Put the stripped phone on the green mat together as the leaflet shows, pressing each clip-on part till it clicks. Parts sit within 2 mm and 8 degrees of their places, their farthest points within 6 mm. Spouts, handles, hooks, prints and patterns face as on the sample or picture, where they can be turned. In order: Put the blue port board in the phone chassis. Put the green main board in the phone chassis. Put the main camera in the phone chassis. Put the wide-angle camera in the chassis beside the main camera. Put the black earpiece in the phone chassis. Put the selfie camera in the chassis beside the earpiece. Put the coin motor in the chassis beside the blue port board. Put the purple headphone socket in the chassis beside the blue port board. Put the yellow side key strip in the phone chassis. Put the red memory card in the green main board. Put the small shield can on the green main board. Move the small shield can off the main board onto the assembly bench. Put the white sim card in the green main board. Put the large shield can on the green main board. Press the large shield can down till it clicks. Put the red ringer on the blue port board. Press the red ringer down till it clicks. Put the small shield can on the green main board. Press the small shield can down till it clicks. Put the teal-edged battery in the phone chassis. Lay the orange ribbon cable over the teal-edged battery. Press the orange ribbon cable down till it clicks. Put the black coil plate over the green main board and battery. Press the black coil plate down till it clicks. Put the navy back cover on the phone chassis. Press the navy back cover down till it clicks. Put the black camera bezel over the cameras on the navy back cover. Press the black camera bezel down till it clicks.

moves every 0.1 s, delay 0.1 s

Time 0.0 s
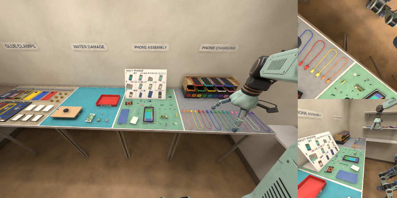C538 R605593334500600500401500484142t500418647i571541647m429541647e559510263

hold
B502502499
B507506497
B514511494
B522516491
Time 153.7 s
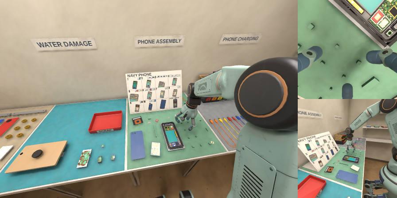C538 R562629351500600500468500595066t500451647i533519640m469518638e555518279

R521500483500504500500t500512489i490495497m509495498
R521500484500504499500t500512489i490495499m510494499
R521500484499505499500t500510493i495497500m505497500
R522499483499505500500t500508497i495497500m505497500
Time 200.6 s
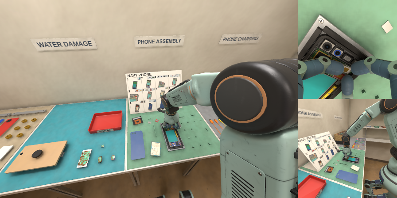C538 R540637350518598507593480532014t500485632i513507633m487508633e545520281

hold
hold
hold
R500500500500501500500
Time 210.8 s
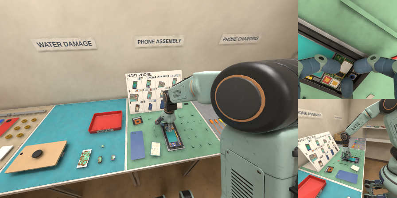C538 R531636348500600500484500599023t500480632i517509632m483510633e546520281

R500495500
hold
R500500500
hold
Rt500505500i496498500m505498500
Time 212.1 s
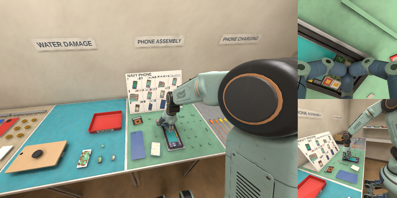C538 R531636348494600505485495599002t500491632i508505632m493504633e547518279

Rt500505500i496497500m504498500
R500502500t500501499i499500499m502499499
R500503500t500503498i496498497m504497497
R500503500499500500500t500503498m505497496
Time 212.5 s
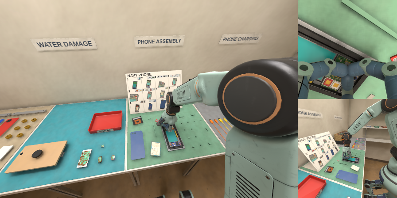C538 R531637348494600504484495599000t500492633i507504633m494504634e547518279

R500504500
R500504500
R500505500t500513490i483490485m517490484
R500506500t500522480i473484469m527484467
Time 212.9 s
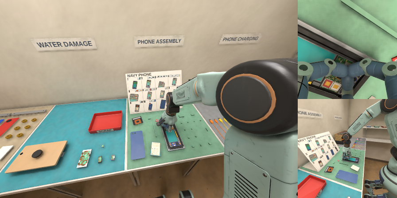C538 R531637348494600504484495599000t500493633i507504633m494504633e547519280

Rt500527473i468481456m531482455
R499505499i470482458m531482457
Ri470483459
hold
hold
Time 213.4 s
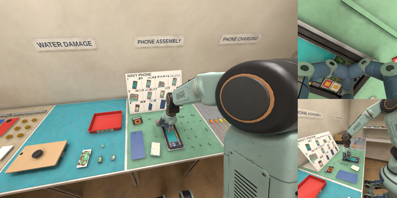C538 R531638348494600504484495599000t500495631i506503631m495503632e547519280

R500501500
R500497500i470482459
R499492500
R500489499
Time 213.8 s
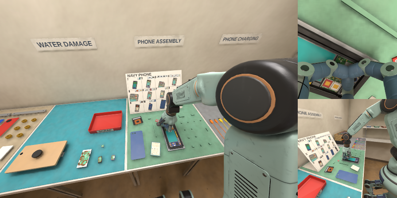C538 R531637348494600504484495599000t500495631i506503632m495503632e547519280

R500492499
R500497500
hold
hold
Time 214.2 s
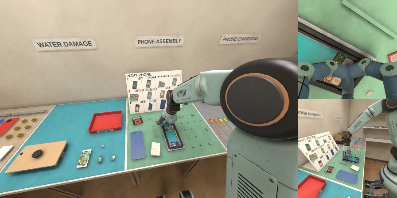C538 R531634348494600504485495599000t500495632i506503632m495503632e547518278

R504501491501493498500t500523476i471483461m530483460
R509501481501485496500t500520479i473485467m527484466
R512500471500478494500t500517483i477487473m524487472
R515500464500473492500t500513487i480490479m520489478
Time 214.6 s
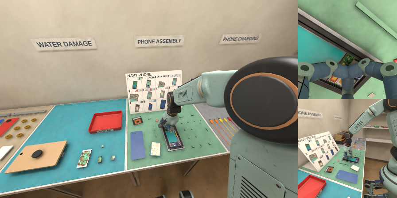C538 R533634342498600504470495595000t500495632i506503632m495503632e548515273

R516500461499470491500t500509490i485493485m516492484
R516501462498470492500t500505494i489496491m512495490
R513505469498476493500t500501497i494499495m506499495
R509507479498484495500t500498500i500502500m501502499
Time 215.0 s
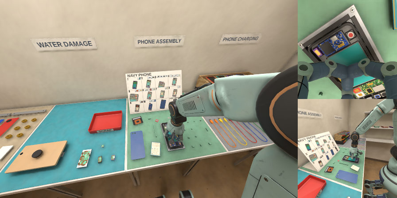C538 R540635326508600504432502574000t500493631i506503631m495503631e549511263

R504505490499492497500t500498500
R501502497
hold
Rt500500501i500501501m500501501
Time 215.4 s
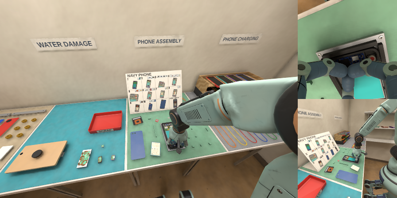C538 R542637322511599505425505566001t500491631i507505631m494505632e550511262

hold
R500501500499500500500t500501501i500501501m500501501
R500502500t500502501
R500503500t500503500i499500500m501501500
R500503500t500500499i501501499m499502499
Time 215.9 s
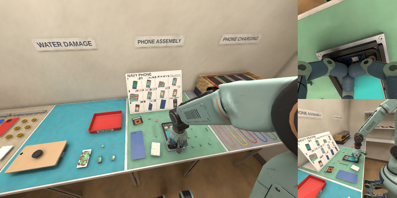C538 R542637322511599504425506566002t500492632i508506633m493506633e549511262

Rt500511491i486492486m514493485
Rt500520481i476487470m525486468
Rt500522478i474485465m527485463
Rt500517484i477488473m523488472
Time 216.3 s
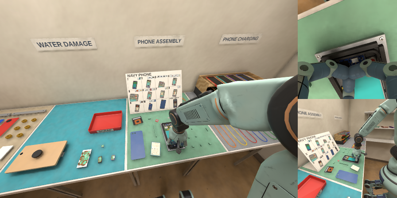C538 R542638322511599504425506566000t500496630i506505630m495506630e549511263

Rt500499503i501502503m499502503
R500501500t500498503
Ri502502503m498503503
Rt500499501i501501502m500501501
Ri500500501m501499500
Rt500498500i504502501m497501500
Rt500509492i490493490m511492488
Rt500519482i478486474m523485472
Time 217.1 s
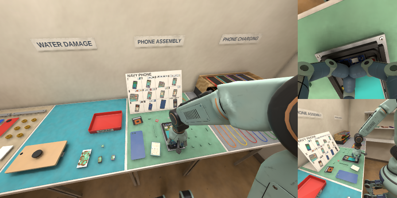C538 R542638322511599504425506566002t500494632i508507631m492508632e549511263

Rt500525475i472483462m528482460
R499500500t500523477i473483464m527482463
R498501500
R498501500
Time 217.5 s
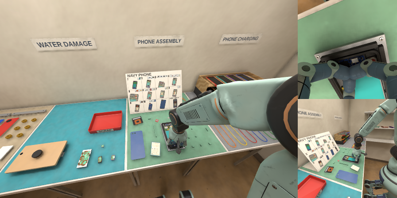C538 R542638322511599504425506566000t500497630i506506630m495506630e549511263

Ri472483464m528482463
hold
Rt500520480i475484469m525483468
Rt500517483i477486474m523485473
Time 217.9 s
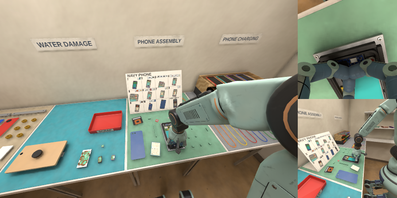C538 R541638322511599504425506566000t500497630i506505630m495506630e549511263

R500500500t500515486i480488479m520487478
R500499500t500509490i485491484m515491484
R500497500t500495498i498499495m501499495
R498493504t500482503i511507502m488507502
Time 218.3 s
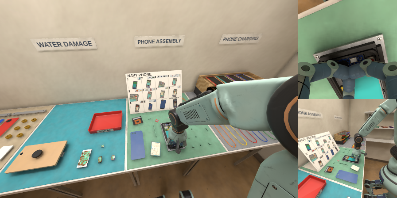C538 R541638322511599504425506566000t500496630i506505630m495505630e549511263

R496488509t500480504i514510503m485509503
R494489513499500503500t500486503
R494493515497500508500t500495500i507504502m493504502
R496496512498500507500i502500501m498501501
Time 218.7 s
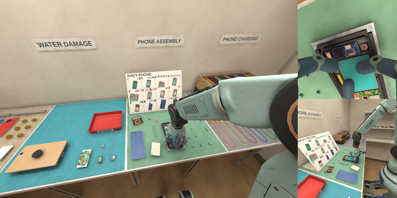C538 R539633327506600502425503566031t500477633i519513632m481513632e549511264

Rm500499500
Rt500501500i499499500
Ri499499500
Rt500501500m501499500
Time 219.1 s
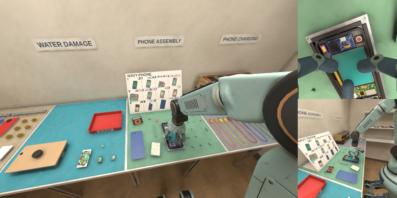C538 R539633328503600501425502566030t500477632i519512633m480513633e550511264

R505501496500500498500t500501500m501499500
R511502490501500495500i500499500m501499500
R515503486502500494500t500501500i499499500m501498500
R516503485503500493500
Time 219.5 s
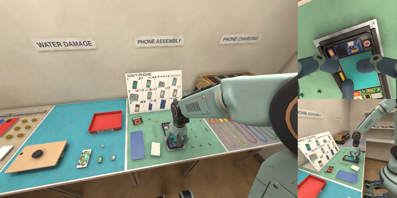C538 R543633325509600503425505566028t500478633i519511633m482511633e550511261

R514504488502500494500m500499500
R509505493501500496500
R504504497
R501501499
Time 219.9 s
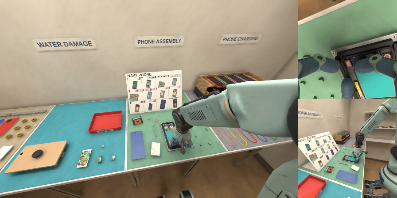C538 R547635321515599505425508566026t500479632i518511632m482510633e550510259

hold
hold
hold
R500502500
R500504500501500499500
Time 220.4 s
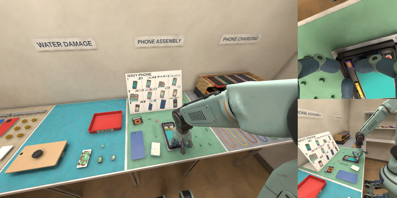C538 R547635321515599505425508566026t500479632i518511632m482510633e550510259

R500504500
R500503500
hold
R500500500
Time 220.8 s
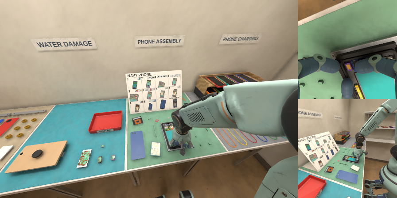C538 R547636321516599506425508566026t500479632i518511632m482510633e550510260

Ri501500501
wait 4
R501497500
R500494499499500501500
R496495496496500504500
R492497492492501507500
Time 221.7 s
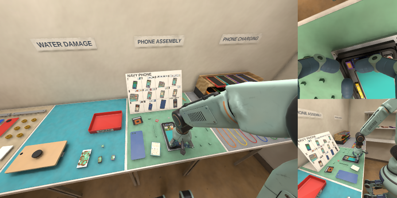C538 R547635321515599505425508566026t500479632i518511633m482510633e550510259

R490500489490501509500
R489502488489500510500
R491503490491500509500
R493503493493500507500
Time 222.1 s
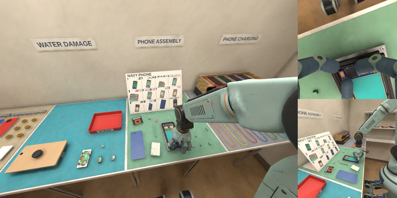C538 R543635316503600492425508565026t500479632i518511633m482510633e550510261

R496502496
hold
hold
hold
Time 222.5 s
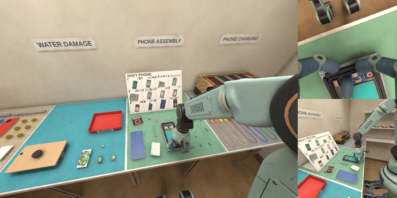C538 R541636314497599486424507565026t500479632i518511633m482510633e550511263

R500501500
R500502500500501501500
R500503500
hold
R500502500
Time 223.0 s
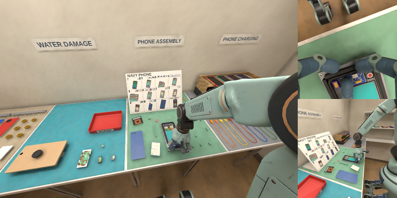C538 R541637314496599486425507566026t500479632i518511633m482510633e550511264

R500501500
hold
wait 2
R499500500500500499500
R497500500
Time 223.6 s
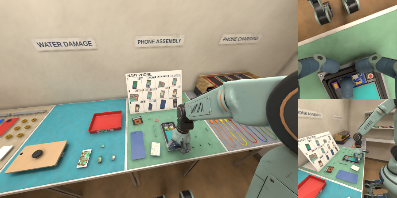C538 R541637314496599486425507566026t500479632i518511633m482510632e550511264

R496500500
R497500499
hold
hold
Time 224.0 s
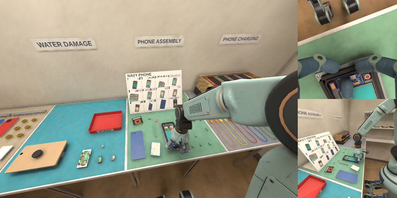C538 R539637314497599486425507566026t500479632i518511633m482510632e550511264

hold
R500498501
R501496501
R501493502
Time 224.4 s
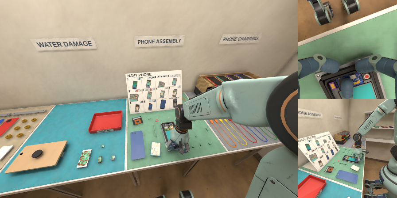C538 R539636314497599486425507566026t500479632i518511633m482510632e550511264

R501491504
R500494503
hold
hold
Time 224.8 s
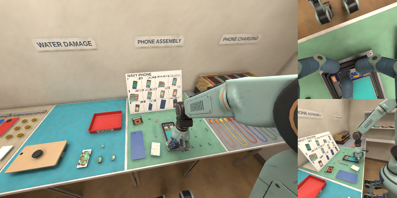C538 R540634315497599486425507566026t500479632i518511633m482510632e550511262

hold
R496498509500503499500
R492497518501508499500
R487498527501512499500
R484499533502515498500
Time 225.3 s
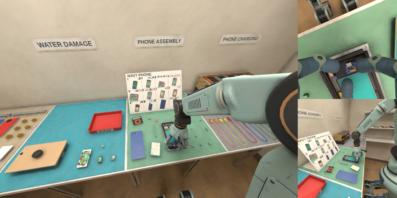C538 R538633319497599486429508570026t500479632i518511633m482510632e550511264

R483500536502517498500
R483500537503518498500
R483500537503517499500
R483500536503517499500
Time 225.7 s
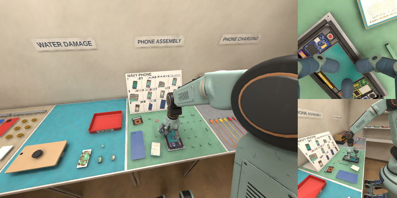C538 R530633336497599490451507587026t500479632i518511633m482510632e546517277

R483500536503517499500
R482501537503517499500
R483502537502517500500
R483503535502516500500
